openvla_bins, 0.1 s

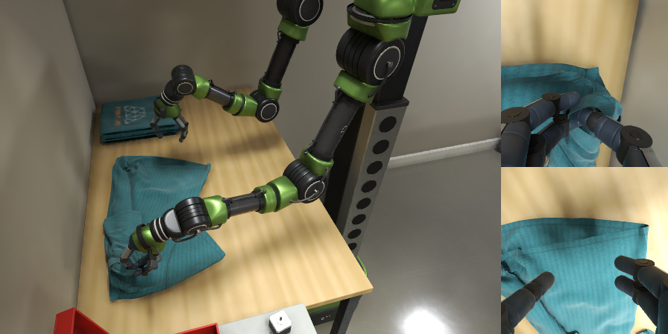R -290 -114 1290, -2 77 64, 99 9 -8, 63, tips 0 -41 145, 12 40 147, -12 39 146. L -313 269 936, -50 75 44, -83 -26 -50, 0, tips 0 -4 142, 12 -12 143, -12 -4 147. Base. Camera 1716, 1 -77 -64

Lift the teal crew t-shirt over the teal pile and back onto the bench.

128 128 128 128 128 128 128 128 128 128 128 128 128 128 128 128 127 127 128 128 128 128 0 128 128 128 128 128 128 128 128 128 128 128 128
